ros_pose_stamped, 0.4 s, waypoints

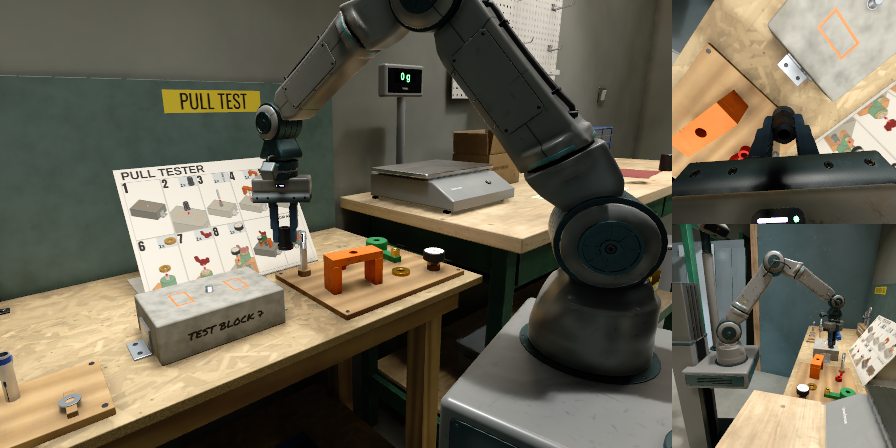R 590 57 122, 1 -1 -100, 79 62 1, 24. Base. Camera -7 603 355, 62 -74 -25, -77 -64 -2
pose: {position: {x: 0.5901, y: 0.0572, z: 0.1223}, orientation: {x: 0.439, y: 0.899, z: 0.000, w: 0.007}}
gripper: {position: 0.0237}
base: {forward: 0.0000, left: 0.0000, turn_left: 0.000}

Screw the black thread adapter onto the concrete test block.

pose: {position: {x: 0.5933, y: 0.0833, z: 0.1328}, orientation: {x: 0.054, y: 0.998, z: -0.002, w: 0.006}}
gripper: {position: 0.0001}
